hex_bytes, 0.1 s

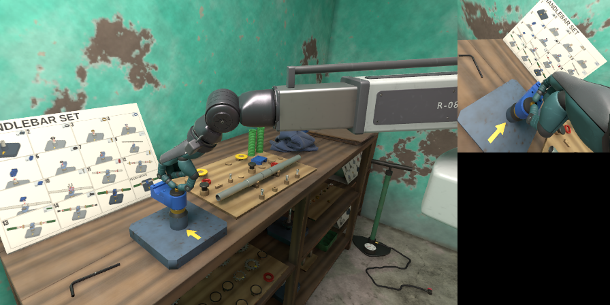R -116 312 558, 0 100 0, -89 0 46, 0, tips 15 37 104, 20 55 103, 7 32 71, -8 28 66, -17 31 57. Base. Camera 433, 1 36 93, 100 -2 0

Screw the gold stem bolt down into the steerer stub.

800800800800800800FFF8027DE8007FA8228018008078208017FE8137FC802814800800800
